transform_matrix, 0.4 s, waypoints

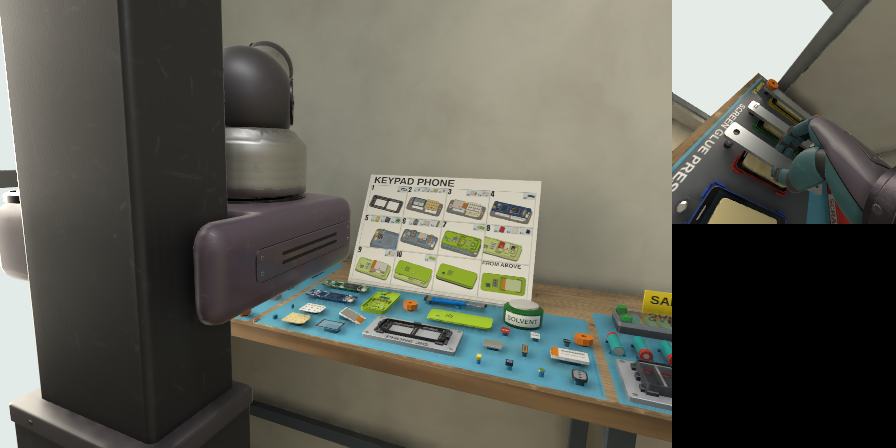R 419 568 872, 0 0 -100, 1 100 0, 19, tips 15 29 125, 24 62 125, 6 62 125, -10 43 56, -22 42 51. Base. Camera -334 -307 1130, 89 43 -17, 44 -90 2
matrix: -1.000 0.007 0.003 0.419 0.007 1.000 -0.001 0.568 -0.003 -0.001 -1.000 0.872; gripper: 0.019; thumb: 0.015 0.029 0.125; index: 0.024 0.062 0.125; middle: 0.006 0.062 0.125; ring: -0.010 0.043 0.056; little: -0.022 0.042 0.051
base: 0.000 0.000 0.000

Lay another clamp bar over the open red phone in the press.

matrix: -1.000 -0.021 0.002 0.421 -0.021 1.000 -0.002 0.568 -0.002 -0.002 -1.000 0.869; gripper: 0.004; thumb: 0.017 0.051 0.117; index: 0.022 0.051 0.122; middle: 0.006 0.053 0.121; little: -0.021 0.042 0.051
